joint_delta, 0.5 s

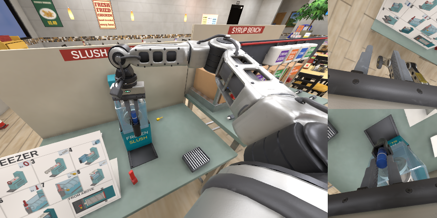R joints 107 41 -101 98 -76 89 -95, 454 -178 298, -2 1 -100, 50 87 0, 19. L joints 106 104 -76 128 -77 96 27, 303 394 366, 33 -10 -94, 0 -99 10, 38. Torso joints 448. Base. Head -39 37. Camera 108 -55 575, 62 -50 -60, -63 -78 0

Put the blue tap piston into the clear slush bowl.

R480501493505482480502481 L500499500499500500500500 B500500500
